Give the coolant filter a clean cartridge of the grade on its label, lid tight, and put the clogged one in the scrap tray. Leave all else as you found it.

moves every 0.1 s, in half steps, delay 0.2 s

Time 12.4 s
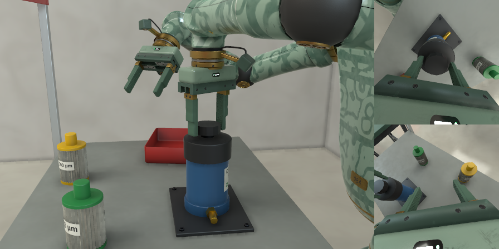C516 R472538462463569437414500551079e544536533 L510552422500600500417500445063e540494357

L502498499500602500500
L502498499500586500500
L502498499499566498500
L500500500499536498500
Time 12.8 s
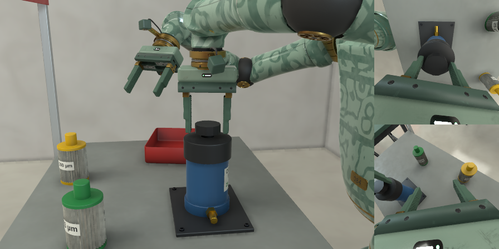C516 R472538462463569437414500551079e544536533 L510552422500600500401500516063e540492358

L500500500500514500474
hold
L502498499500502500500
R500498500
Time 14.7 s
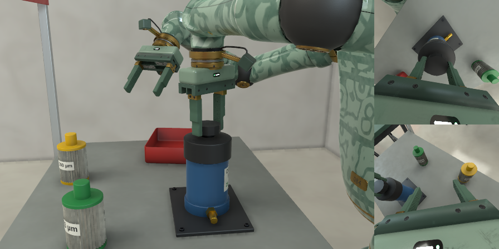C516 R472538462463569437414500551079e544536533 L510552422502600501434502425049e540495357

L500498500495386506500
L500498500495386504500
L500498500495388504500
L500496500494388502500
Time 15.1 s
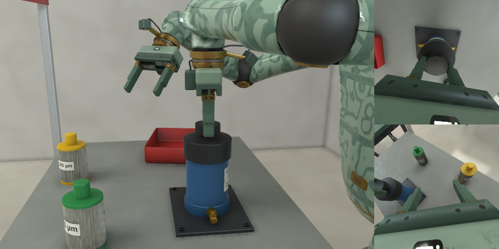C516 R472538462463569437414500551079e544536533 L510552422501600502510502400049e539500356

L500496500494388502500
L502496499496388501500e497520511
L502496499496388499500
L502496499496386499500
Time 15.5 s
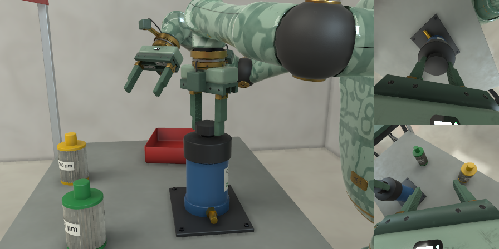C516 R472538462463569437414500551079e544536533 L510552422500600501579501439049e539503356

L502496499498386499500
L502496499498390499500
L502496499498408499500
L504496499498432499500
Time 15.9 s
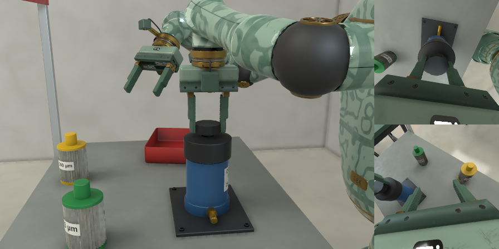C516 R472538462463569437414500551079e544536533 L510552422500600501599500516049e539509357

L504496501498462499500
L504496501498488499514
L504496501498508499500
L504498499498526499500
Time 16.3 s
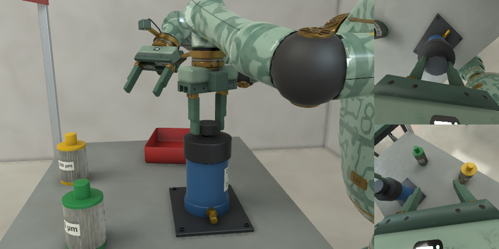C516 R472538462463569437414500551079e544536533 L510552422500600501583500555049e539512358

L501500498499560498500
L499500498499592498500e499484498
L500498500500606500500
L502500499500610500500
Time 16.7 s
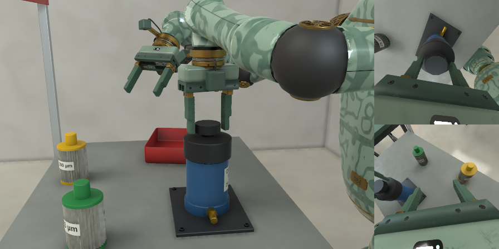C516 R472538462463569437414500551079e544536533 L510551422501600500596500527063e539510358

L502500499499612498500
R502498499 L500498500499610498500
L500498500502608499500
L502498499502610499500
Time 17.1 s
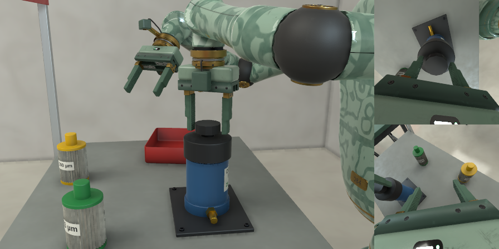C516 R472538462463569437414500551079e544536533 L510551422500600499591500459063e539505358

L502498499499612498500
L500498500499610498500e502484499
L500500500501610498500
L501500498501610498500
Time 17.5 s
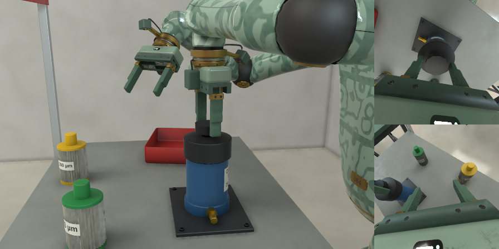C516 R472538462463569437414500551079e544536533 L510551422500600500535500406063e539500357

L501498498500610500500
L502498499500610500500
L500498500501610498500
L500500500501610498500
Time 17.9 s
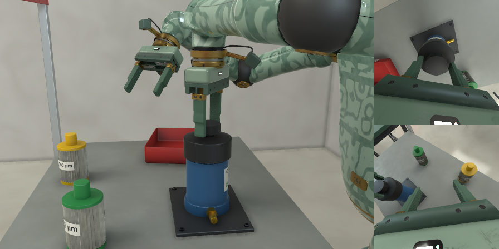C516 R472538462463569437414500551079e544536533 L510551422500600500458500409063e540496357

L500498500502610499500
L502498499499610498500
L502498499499608498500e501492504
L502500499499610498500
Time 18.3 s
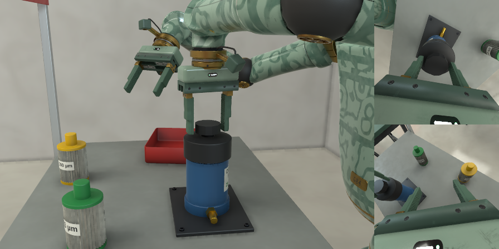C516 R472538462463569437414500551079e544536533 L510551422500600501403500477063e540492357

L502500499501612498500
L502498499501606498500
L500498500500590500500
L501498502500566500500
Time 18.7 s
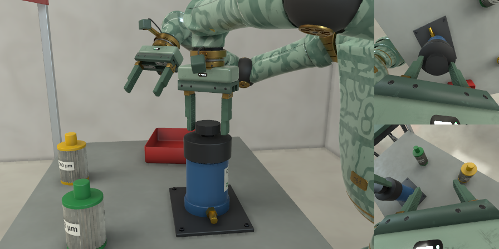C516 R472538462463569437414500551079e544536533 L510551422501600500416500554063e541490358

L502498499500538500500
L502498499500514500474
hold
L500500500500500500500
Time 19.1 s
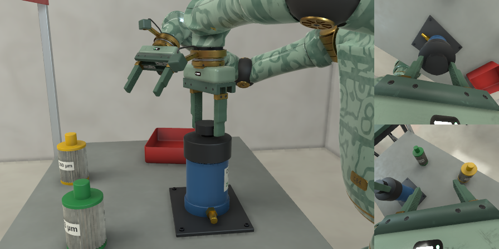C516 R472538462463569437414500551079e544536533 L510551422500600500444500583063e541488358

hold
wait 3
L502500499499476498500
L502500499500450500500
L502500499500424500500
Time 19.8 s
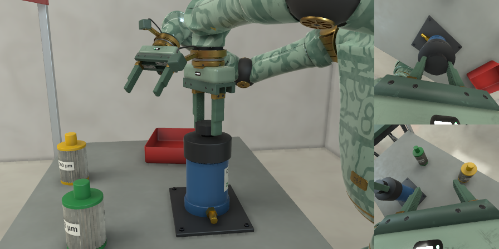C516 R472538462463569437414500551079e544536533 L510551422500600501445499583049e541488358

L502500499500404500500
L502500499501394502500e495520497
L502500499499392502500
L502500499499394502500
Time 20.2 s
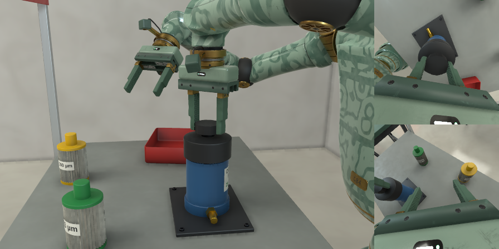C516 R472538462463569437414500551079e544536533 L510551422500600501416500554049e541490358

L502500499499392502500
L502498499499392502500
L500498500499394502500
L500498500497396503500
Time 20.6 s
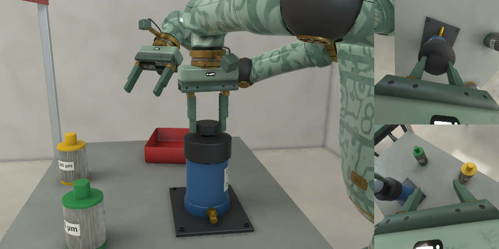C516 R472538462463569437414500551079e544536533 L510551422501600501405501470049e540493357

L500498500497392503500
L500498500497392503500
L502498499495392504500
L502498499495394504500e497518505
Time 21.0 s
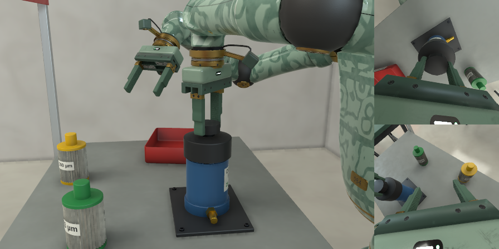C516 R472538462463569437414500551079e544536533 L510551422501600502452502412049e540496357

L502498499495394504500
L502498499494394502500
L502498499496394501500
L502498499496394501500
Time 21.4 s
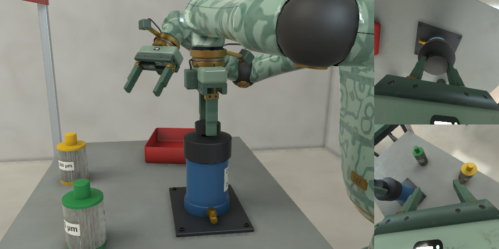C516 R472538462463569437414500551079e544536533 L510551422500600502528502404049e539501356

L502498499496392499500
L502498499496394499500
L502498501496394499500
L502498501498394499500
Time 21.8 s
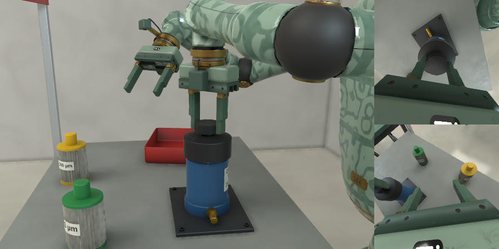C516 R472538462463569437414500551079e544536533 L510551422499600501587501451049e539504356

L502498501498396499500e499526511
L502498501498412499500
L502498501498436499500
L502498501498464499500
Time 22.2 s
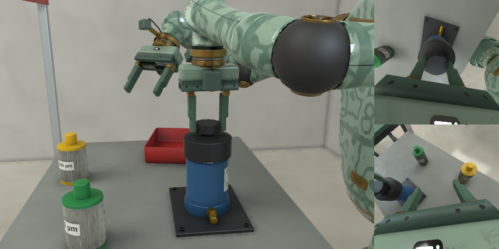C516 R472538462463569437414500551079e544536533 L510551422500600500597500525049e539509358

L502498501499488498514
L502498501499510498500
L502498501498528499500
L502500499498562501500
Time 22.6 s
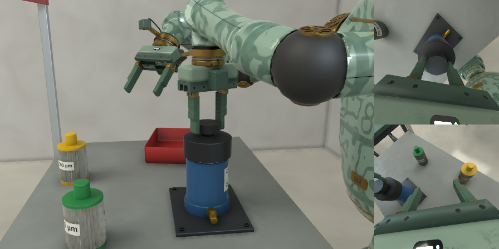C516 R472538462463569437414500551079e544536533 L510551422500600500584500554049e539511358

L501500498500594500500
L501498498501610498500
L502498499499614498500
L500500500500612500500
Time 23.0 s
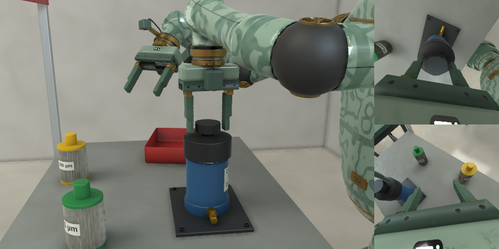C516 R472538462463569437414500551079e544536533 L510551422500600500599500515063e539508358

L502500499499612498500
L502498499499612498500e501484498
L500498500502612499500
L500500500501612498500
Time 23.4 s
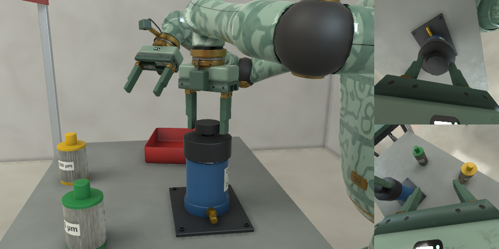C516 R472538462463569437414500551079e544536533 L510551422500600500584500446063e539502357

L500498500499612498500
L502498499500614500500
L502498499502612499500
L501498498501610498500
